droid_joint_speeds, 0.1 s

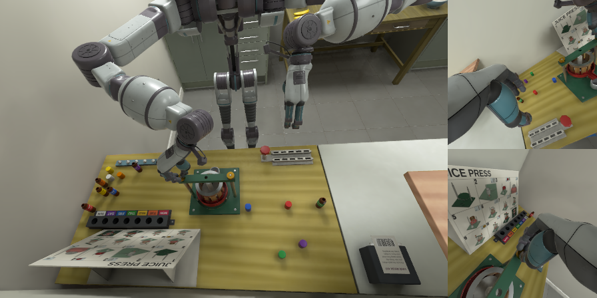R joints 99 34 -100 94 66 -108 135, 716 -200 244, 1 0 -100, 21 -98 0, 3, tips 14 47 150, 32 65 151, 9 75 155. L joints 114 64 -103 133 62 -74 74, 548 205 350, 1 0 -100, -100 1 -1, 59, tips 21 -18 153, 34 -98 155, 9 -98 155. Torso joints 571. Base. Camera 1045 53 899, -55 -11 -82, -2 99 -13

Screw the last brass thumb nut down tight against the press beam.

[0.12, -0.15, -0.23, -0.24, 0.43, -0.05, 0.64, 1.00, 0.000, 0.000, 0.000, 0.000, 0.000, 0.000, 0.000, 0.000, 0.000, -0.02, -0.02, -0.01, -0.02, 0.00, 0.01, 0.00, 0.50, 0.000, 0.000, 0.000, 0.000, 0.000, 0.000, 0.000, 0.000, 0.000, 0.003, 0.000, 0.000, 0.00]
